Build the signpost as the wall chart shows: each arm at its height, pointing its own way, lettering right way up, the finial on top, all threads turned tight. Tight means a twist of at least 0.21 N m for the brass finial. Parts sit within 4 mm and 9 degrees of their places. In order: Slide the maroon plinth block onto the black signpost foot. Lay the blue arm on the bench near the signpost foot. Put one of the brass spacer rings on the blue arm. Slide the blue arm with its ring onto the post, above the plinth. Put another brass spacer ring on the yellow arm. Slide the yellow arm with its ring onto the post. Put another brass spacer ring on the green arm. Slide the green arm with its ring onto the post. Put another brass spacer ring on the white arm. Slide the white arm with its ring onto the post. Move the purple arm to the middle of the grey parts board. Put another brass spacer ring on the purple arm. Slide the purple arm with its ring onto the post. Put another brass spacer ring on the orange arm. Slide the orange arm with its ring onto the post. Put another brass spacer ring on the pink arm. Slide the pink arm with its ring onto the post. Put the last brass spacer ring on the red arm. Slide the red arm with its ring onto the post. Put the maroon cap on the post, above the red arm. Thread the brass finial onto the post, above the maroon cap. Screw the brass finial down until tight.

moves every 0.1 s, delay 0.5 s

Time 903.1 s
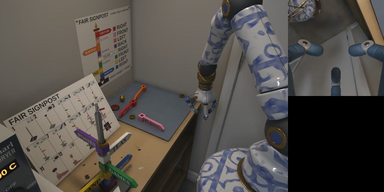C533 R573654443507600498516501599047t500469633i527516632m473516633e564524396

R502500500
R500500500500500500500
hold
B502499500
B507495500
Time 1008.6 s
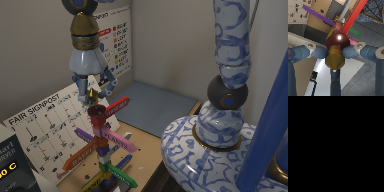C533 R466580365499600500579501439027t500477631i519509632m483509632e545498380

hold
R501500499
hold
hold
R501500500
hold
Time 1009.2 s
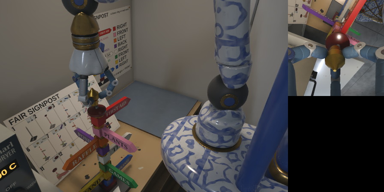C533 R467580364499600500579501439027t500477631i519509632m483509632e545498380

hold
hold
hold
R501499500
R502500500
R502500501
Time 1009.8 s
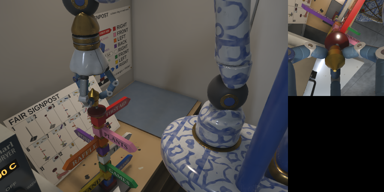C533 R467580364499600500579501439027t500477631i519509632m483509632e546498379

hold
R501499501
hold
hold
hold
hold
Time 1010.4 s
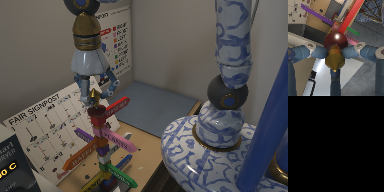C533 R468580364499600500579501439027t500477631i519509632m483509632e546498379

R499499501500500499500
hold
hold
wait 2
Rt500506498i492495495m505496497
R501500500
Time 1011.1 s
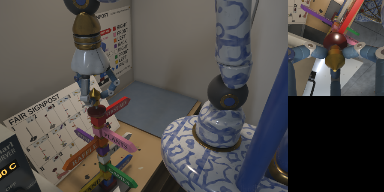C533 R468579365499600500579500439027t500477631i519509632m483509632e546498379

hold
R501501500
R500501500
R500501500
R500501500
hold
